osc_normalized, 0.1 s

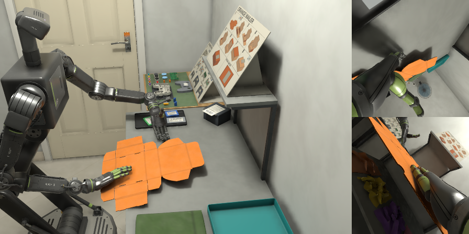R 330 -116 706, 64 12 -76, 58 58 58, 29, tips 55 105 74, 27 143 97, 4 154 101, -17 144 97, -40 123 85. L 559 178 865, 29 -92 26, -14 23 96, 96, tips 15 36 106, 21 -130 107, 4 -130 108, -13 -131 104, -31 -125 83. Base. Camera 573 -1377 1850, 2 86 -52, 100 -3 -1

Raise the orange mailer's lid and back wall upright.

[0.001, -0.002, -0.001, 0.000, 0.000, 0.000, 0.38, 0.007, -0.006, 0.000, 0.000, 0.000, 0.000, 0.000, 0.000, 0.000, 0.000, 0.000, 0.000, 0.000, 0.000, 0.000, 0.004, -0.008, 0.000, 0.000, 0.000, 0.000, -1.00, 0.000, 0.000, 0.000, 0.000, 0.000, 0.000, 0.000, 0.000, 0.000, 0.000, 0.000, 0.000, 0.000, 0.000, 0.000, 0.000, 0.000, 0.000]
